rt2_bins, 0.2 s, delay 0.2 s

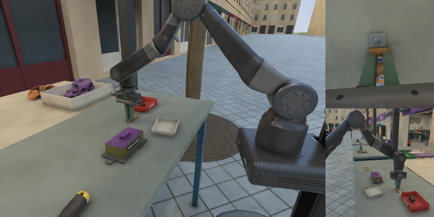R 661 -148 20, 0 0 -100, 96 -27 0, 10. Base. Camera 364 643 404, 16 -91 -38, -99 -17 0

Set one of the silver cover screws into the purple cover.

0 125 132 141 128 128 128 254 128 128 128
